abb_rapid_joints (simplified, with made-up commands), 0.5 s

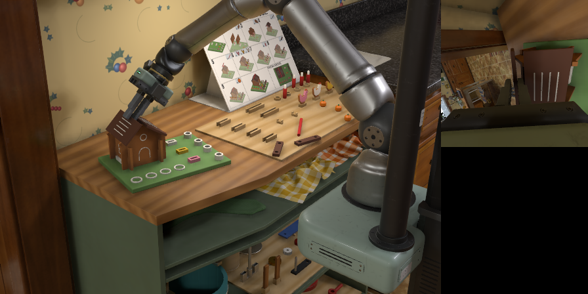R joints 2 42 7 84 50 50 -13, 678 180 142, 19 67 -72, -20 -69 -69, 12. Torso joints 533. Base. Camera -477 1139 748, 60 -68 -43, -75 -66 -1
MoveAbsJ [1.7,42.0,7.2,83.8,50.0,50.3,-12.8], v10, fine, tool0;
g_MoveTo 11.7;
Set_torso [533.3];
Set_base [0.0,0.0,0.0];

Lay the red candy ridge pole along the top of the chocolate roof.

MoveAbsJ [2.8,40.2,6.9,84.4,49.4,52.0,-12.5], v50, fine, tool0;
